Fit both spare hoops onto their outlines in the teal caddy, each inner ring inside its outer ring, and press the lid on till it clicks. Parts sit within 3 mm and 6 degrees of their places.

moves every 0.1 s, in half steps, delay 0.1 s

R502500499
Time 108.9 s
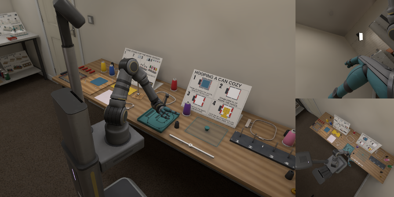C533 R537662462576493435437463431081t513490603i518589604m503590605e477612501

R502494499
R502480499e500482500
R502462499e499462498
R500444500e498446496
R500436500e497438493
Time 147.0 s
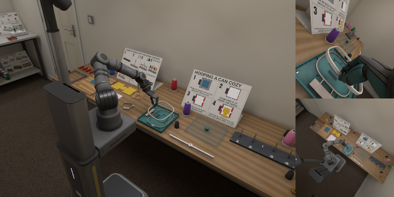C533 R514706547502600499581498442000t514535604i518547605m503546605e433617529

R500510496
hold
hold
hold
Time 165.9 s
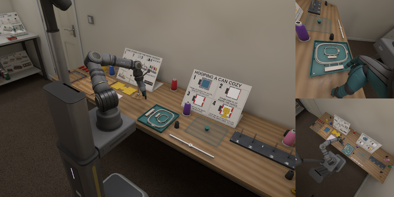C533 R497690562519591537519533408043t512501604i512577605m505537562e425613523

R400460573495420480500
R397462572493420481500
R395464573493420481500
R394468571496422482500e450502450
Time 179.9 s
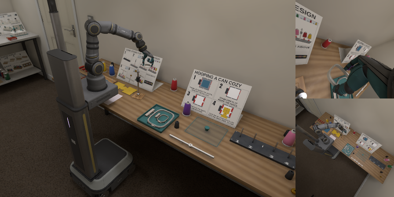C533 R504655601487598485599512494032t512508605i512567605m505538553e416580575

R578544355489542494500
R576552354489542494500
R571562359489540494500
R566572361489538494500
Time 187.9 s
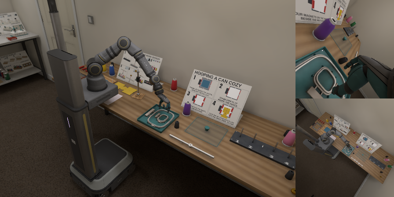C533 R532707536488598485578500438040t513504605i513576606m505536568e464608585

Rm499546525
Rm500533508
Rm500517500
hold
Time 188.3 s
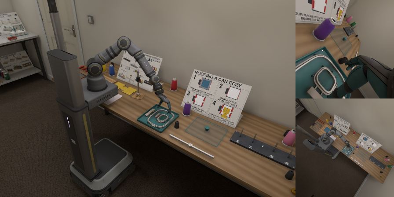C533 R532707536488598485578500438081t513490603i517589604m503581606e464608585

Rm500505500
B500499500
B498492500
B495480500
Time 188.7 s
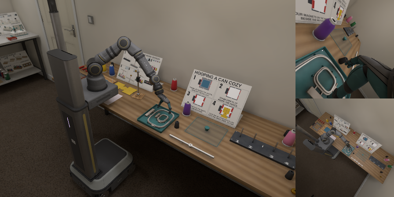C533 R532707536488598485578500438081t513490603i517589604m503589605e464608585

B492465500
B489453500
B487445500
B486442500
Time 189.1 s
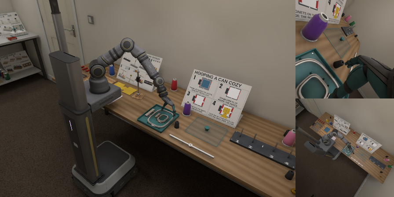C533 R540707525488598485578500438081t513490603i517589604m503590605e472608575

B487443500
B488449500
B490459500
B493471500
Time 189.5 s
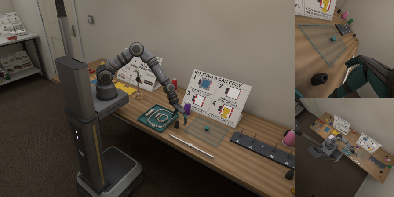C533 R556707506488598485578500438081t513490603i517589604m503590605e487608556

B497486500
hold
hold
hold
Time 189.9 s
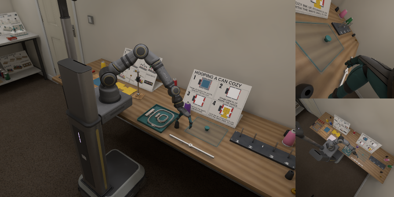C533 R560707500488598485578500438081t513490603i517589604m503590605e492608550

hold
hold
hold
hold
hold
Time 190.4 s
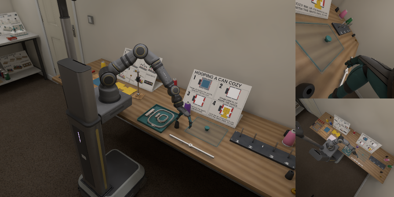C533 R560707500488598485578500438081t513490603i517589604m503590605e492608550

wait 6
R501500502499500498500t500502501i500499501m500499500
R505498502500500491500t500510501i500490501m500494500
R512498503500498482500t500516501i500485501m500488500
R527498505500498471500t500511501i500488500m500488500
R544498508499496461500t500508500i500490500m500488500
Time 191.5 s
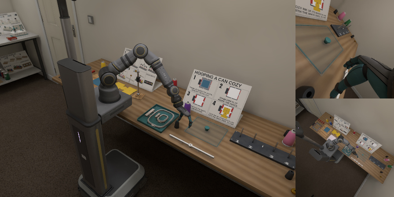C533 R561707500494599485578496438067t512499605i517577606m503581605e492609551

R569500514500490453500m500488500
R594504518502486453500t500502498m500489500
R618508522502486462500t500506499i500496500m500495500
R634514523502490477500t500504500i500496500m500497500
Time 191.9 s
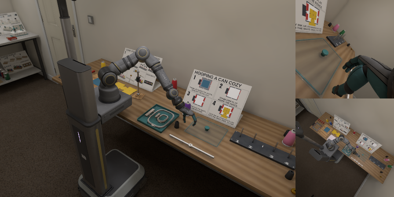C533 R573707502518597486578478442050t513506605i517570606m503568605e494617560

R637522524506498499500t500504500
R632526522510506517500t500501500i500499500
R611520515512508525500t501508499i500495499m500497499
R585514507514508525500t500503500i500499500m500499500
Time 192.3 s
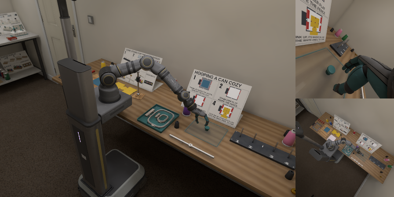C533 R594712507517598490579480442043t513510605i517566606m503566605e501628551

R553508500511506519500t500506500i500496500m500498500
R528506498509504514500t500499500i501502500m500501500
R512504497506502508500m500501500
hold
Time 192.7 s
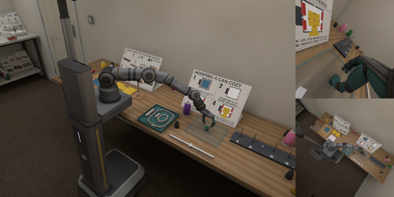C533 R603714507506600495579492439037t513515604i518564605m503565605e505641536

Ri500501500
hold
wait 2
R498508501
R497520499
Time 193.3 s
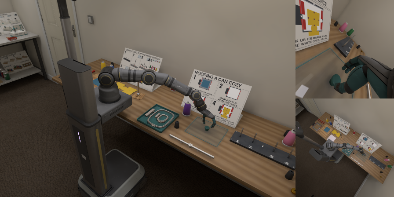C533 R603714507505600496579493438040t513513604i518566605m503566605e505644534

R496532500
R497538499
R497536499
R498530501499498498500
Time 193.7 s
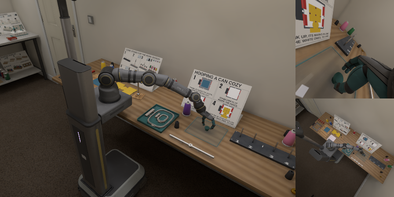C533 R603718507505600496578493438040t513513604i518566605m503566605e505647534

R498522501
R501514502
R500508500
hold
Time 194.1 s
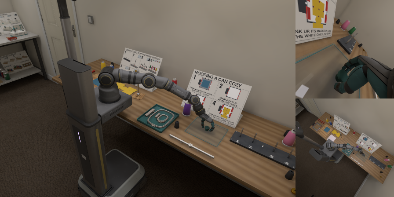C533 R602723507506600495579493439040t513513604i518566605m503566605e505650534

hold
hold
hold
Rt500505500i500495500m500495500
hold
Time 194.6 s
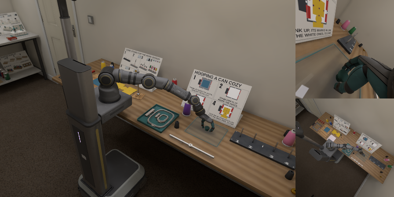C533 R603723507506600495579492439040t513513604i518566605m503566605e505651534

Ri500495500m500495500
Rt500504500i500495500m500495500
Rt500503500i500495500m500495500
Rt500503500i500495500m500495500
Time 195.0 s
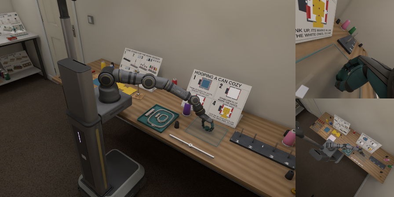C533 R603723507506600495579492439028t513518604i518559605m503559605e505651534

Rt500503500i500495500m500495500
Rt500501500i499500500m500495500
Rt500499500i500501500m500495500
Rm500494500
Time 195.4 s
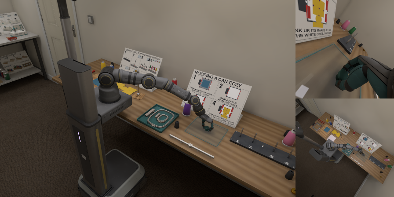C533 R603723507506600495579492439024t513519605i518557606m503554606e505651534

Rm500494500
Rm500493499
Rm500493499
Rm500492499
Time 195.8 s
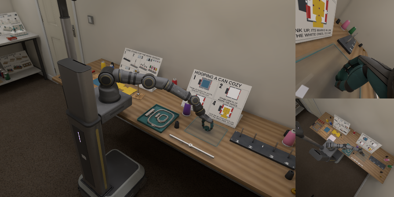C533 R603723507506600495579492439024t513517605i518558606m503549606e505651534

Rt500506499i500496499m500497498
Rt501517496i499489497m501494496
Rt502526492i499484494m501492494
Rt502527491i499485494m501489494
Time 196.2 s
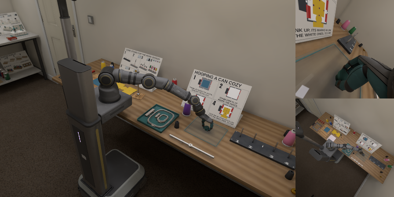C533 R603723507506600495579493439018t514520604i518554605m503548606e505651534

Ri500485495
hold
Rt501523492
hold
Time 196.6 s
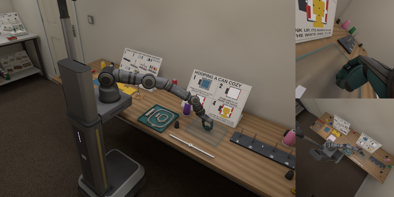C533 R603723507506600495579492439015t514522604i519553604m504547605e505651534

hold
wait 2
R498496501
hold
hold
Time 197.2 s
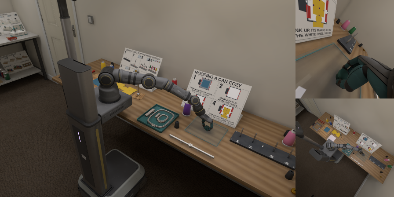C533 R602723507506600495579492439015t514523603i519553605m504547605e505650534

R501496502
hold
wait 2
Rm501488493
hold
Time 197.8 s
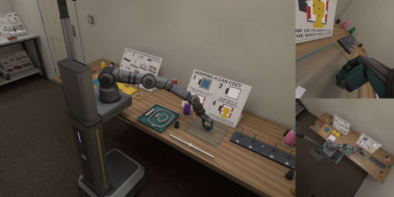C533 R602723507506600495579492439015t513523603i519553605m504547605e505650534

hold
Rm498490495
hold
hold
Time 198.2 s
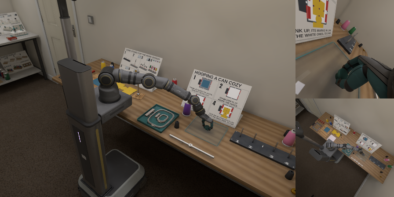C533 R603723507506600495579492439015t515522604i519552604m506548605e505650534

hold
hold
hold
R500480500
R500458500500502500500
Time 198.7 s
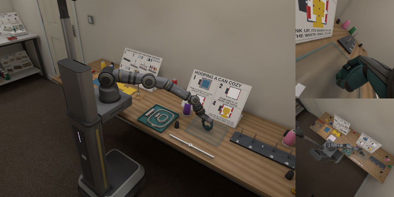C533 R602723507506600495579492439014t513523603i519552605m503547605e505650534

R496428497502508499500
R488408497503518501500
R471390500503534501500
R451382509501550502500
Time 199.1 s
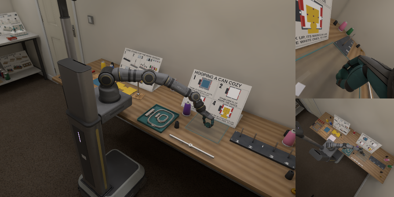C533 R602714506506600496577493436014t513523603i519552605m503547605e505642535

R429386522501564502500
R410396533501572502500
R393414541501576502500
R382428546501578502500
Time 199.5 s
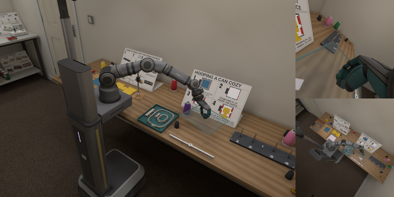C533 R593697509504600496554494416014t513523603i519552605m503547605e501625545

R373444546501578502500e452430558
R366458545500578504500
R360472541500578504500
R358484540500576504500
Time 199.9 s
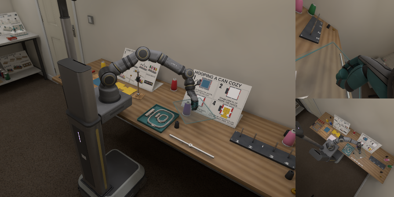C533 R574687516502600495516495401014t513523603i519552605m503547605e494613555

R354498537497574504500
R354514537497572504500
R354534537497570504500
R361552543497566504500
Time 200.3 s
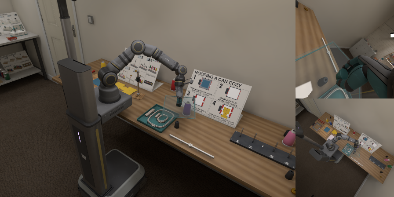C533 R551686522500600495476495403014t513523603i519552605m503547605e486606561

R379572558497556504500
R400584573497544504500
R428588573499532503500
R454582561499520503500
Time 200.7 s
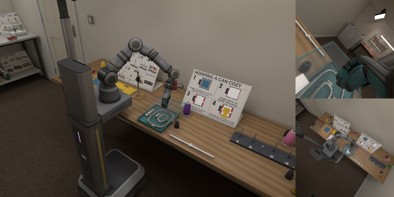C533 R531696530497600494446494416014t513523603i519552605m503547605e482605566

R476564538
R490546520
R497524508500502500500
R499510503
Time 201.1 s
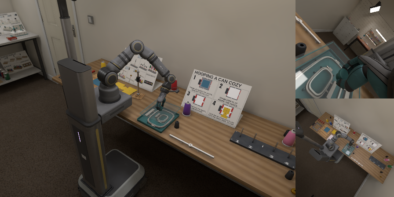C533 R525708538495600494439492421014t513523603i519552605m503547605e484610571

hold
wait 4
R502500499
hold
hold
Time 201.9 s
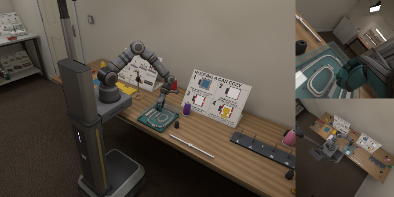C533 R525709538496600494439493421014t513523603i519552605m503547605e484611571

hold
R495506498501502502500
R489514494502504504500
R486526493503506505500
R488532493
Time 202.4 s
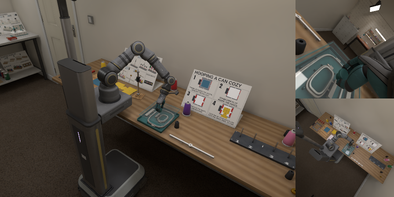C533 R524711538494600495438492422014t513523603i519552605m503547605e485612571

R493532494502504504500
R496528497
R499520498
R500514500
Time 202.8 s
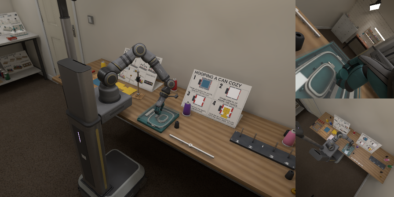C533 R523716537492600496437492423014t513523603i519552605m503547605e487615571

R500512500
R500516500
hold
hold
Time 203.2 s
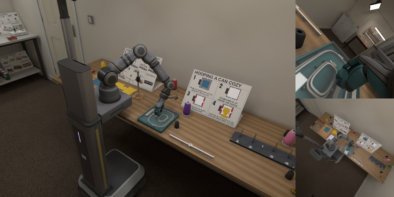C533 R523718537492600496436492423014t513523603i519553605m503547605e488617571

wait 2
R500504500
R500508500
R500516500
R500524500
R502526499
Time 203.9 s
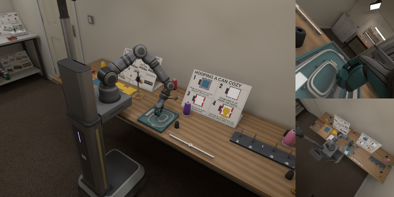C533 R523719537493600496436492423014t513523603i519553605m503547605e488617571

R502526499i498488496
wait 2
R501518497
R499510498t501513497m501491496
R499504498
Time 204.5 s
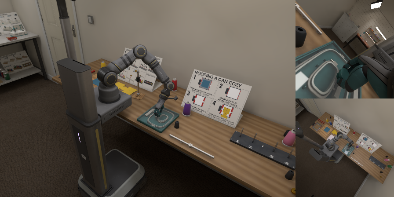C533 R523720537493600496436493423014t513525603i518554605m503548605e489618571

R499498498
R502496499e503498496
Re505500496
hold
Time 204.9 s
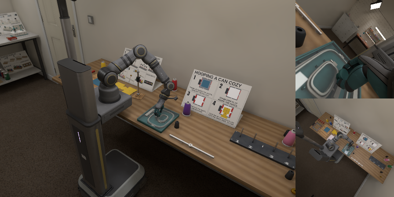C533 R523719537493600496436492423014t513523603i518553605m504548605e488617571

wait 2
Rt501507498i499494498m500495498
Rt500500499i500499500m500499500
Rt500499500i500501500m500501500
Rt500499500i500501500m500502500
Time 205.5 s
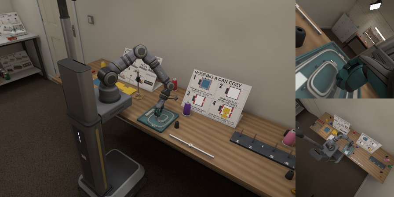C533 R523719537492600496436492423017t512521603i518554605m503548606e489617571

R501500502t500499500i500502499m500502499
R500500500t500498500i500502499m500503499
Rt500491501i500509500m501510499
Rt501487501i500513500m501517499
Rt501486501i499508501m500514500
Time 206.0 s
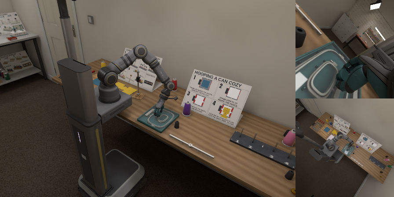C533 R523719537492600496436492423028t512518603i518560605m504556605e489617571

Rt501488501m500507501
Rt501490500
Ri500499500
R501496502
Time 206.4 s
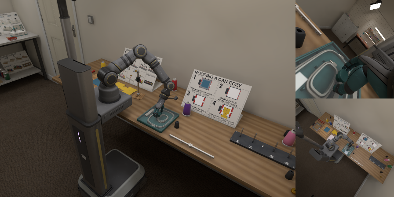C533 R523719537493600496436492423045t513508604i517566605m504566606e489617571

R501484502
R501466502t500499501
R503446501t499506501
R503426501t499509500
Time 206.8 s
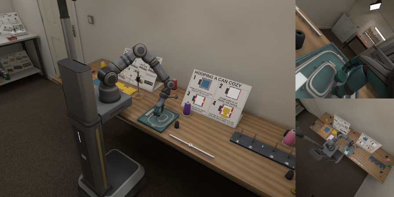C533 R523716537493600496437492423050t513504604i518565605m504566606e488616571

R504408503
R504398503t500505500
R503394501
R503402501
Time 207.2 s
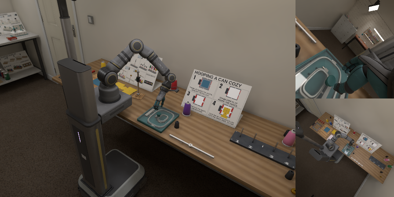C533 R523702538493600496437492423041t513512604i518565605m504566606e483608569

R503418501
R501440502
R501460502
R501478502
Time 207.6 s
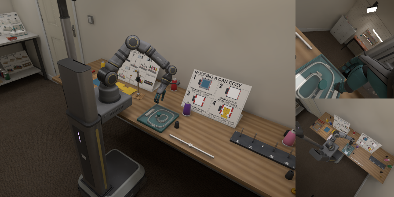C533 R524689538493600496437492423040t513513605i518565605m504566606e478601567

hold
R502496499
hold
hold
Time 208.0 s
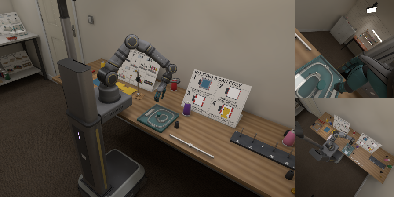C533 R524687538492600496437492423040t513513605i518565605m504566606e477600566

hold
hold
hold
hold
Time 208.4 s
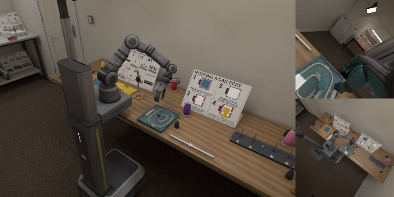C533 R524687538492600496437492423040t513513605i518565605m504566606e477600566

hold
hold
hold
hold
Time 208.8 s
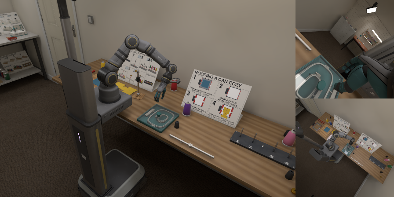C533 R524687538492600496437492423040t513513605i518565605m504566606e477600566

done
